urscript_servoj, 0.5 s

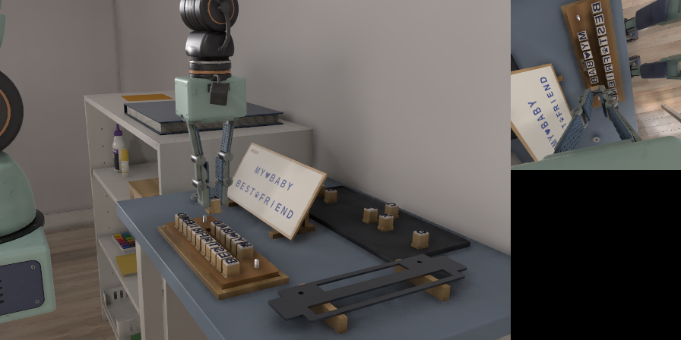R joints -17 7 -7 131 1 42 98, 361 58 80, 0 0 -100, -100 -2 0, 17. Torso joints 270. Base. Camera 59 -674 333, 44 86 -26, 89 -46 0
servoj([-0.2942, 0.1204, -0.1259, 2.2936, 0.0188, 0.7276, 1.7055])
rq_move(223)
set_torso([0.270])
set_base([0.000, 0.000, 0.0000])

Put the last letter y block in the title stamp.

servoj([-0.2940, 0.1786, -0.1254, 2.3186, 0.0303, 0.6463, 1.7251])
rq_move(238)
set_base([0.000, 0.000, -0.0001])
